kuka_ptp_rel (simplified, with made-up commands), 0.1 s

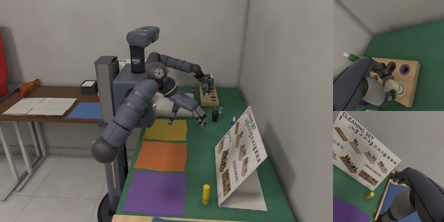R joints 112 100 -55 124 -76 105 -153, 299 -419 356, 0 0 -100, 100 0 0, 96, tips 15 -12 123, 21 106 124, 4 106 125, -13 107 122, -28 104 102. L joints 86 94 -94 120 50 -73 78, 436 505 88, 0 0 -100, -71 -70 0, 20, tips 15 -28 124, 24 -63 125, 6 -63 125, -10 -43 56, -22 -41 51. Torso joints 601. Base. Camera 299 -1293 842, -7 89 -45, 100 8 -1

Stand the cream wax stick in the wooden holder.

L: PTP_REL {A1 -0.29, A2 -0.06, A3 -0.25, A4 -0.05, A5 -0.35, A6 0.36, A7 0.33}
L: GRIP(5.0)
